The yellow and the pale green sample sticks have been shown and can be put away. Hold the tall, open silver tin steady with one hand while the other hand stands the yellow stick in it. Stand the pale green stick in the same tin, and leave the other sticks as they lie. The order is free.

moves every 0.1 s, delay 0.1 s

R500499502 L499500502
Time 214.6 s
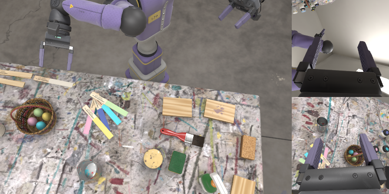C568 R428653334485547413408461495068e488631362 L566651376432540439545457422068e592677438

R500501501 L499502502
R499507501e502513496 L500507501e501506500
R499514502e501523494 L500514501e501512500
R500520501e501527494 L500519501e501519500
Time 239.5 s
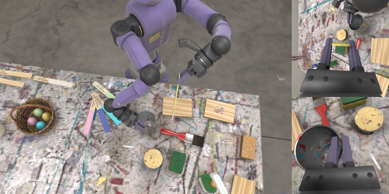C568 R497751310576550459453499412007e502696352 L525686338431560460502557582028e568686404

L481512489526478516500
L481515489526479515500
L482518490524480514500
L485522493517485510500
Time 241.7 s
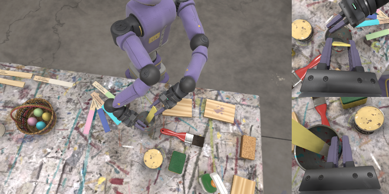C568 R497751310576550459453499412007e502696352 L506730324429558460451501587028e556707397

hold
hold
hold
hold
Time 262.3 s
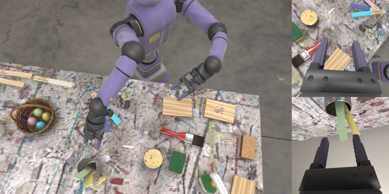C568 R446720286476578442592500461044e487665358 L527712337430559460451501587044e576702408

done
